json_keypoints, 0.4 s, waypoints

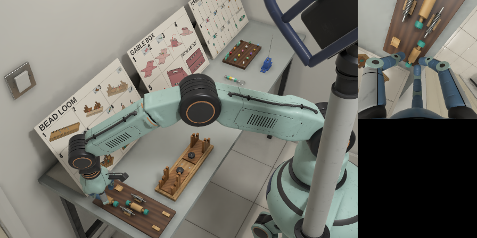R 514 364 60, 0 -11 -99, -1 99 -11, 25, tips 0 -38 147, 10 6 147, -10 6 146. Base. Camera -47 796 1070, 38 -60 -71, -85 -53 0
{"arm": {"points": [514.1, 378.3, 179.2, 514.0, 342.3, 62.6, 513.6, 386.7, 57.5], "thumb": [0.0, -37.6, 146.6], "index": [10.0, 6.0, 146.6], "middle": [-10.3, 5.9, 146.4]}, "base": [0.0, 0.0, 0.000]}

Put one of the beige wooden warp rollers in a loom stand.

{"arm": {"points": [513.5, 378.8, 147.8, 513.4, 342.8, 31.1, 513.0, 387.2, 26.0], "thumb": [0.0, -37.2, 146.4], "index": [10.2, 6.3, 146.2], "middle": [-10.4, 6.1, 146.6]}, "base": [-0.2, -0.2, 0.000]}
